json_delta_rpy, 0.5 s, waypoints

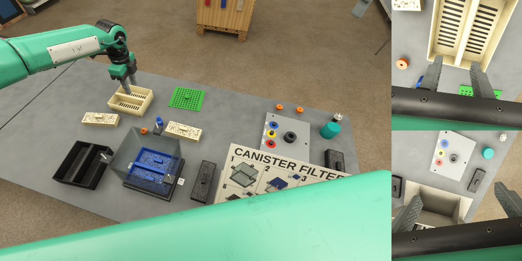R 458 -472 464, 0 0 -100, 0 -100 0, 110. L 723 133 121, -2 0 -100, 91 -41 -2, 42. Base. Camera 126 -15 632, 55 -11 -83, -19 -98 0

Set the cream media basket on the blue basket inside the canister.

{"right": {"position": {"x": -0.9, "y": 0.0, "z": 0.3}}, "left": {"position": {"x": 11.4, "y": 1.8, "z": -16.3}, "rotation": {"roll": 0.5, "pitch": -0.5, "yaw": -3.5}}}
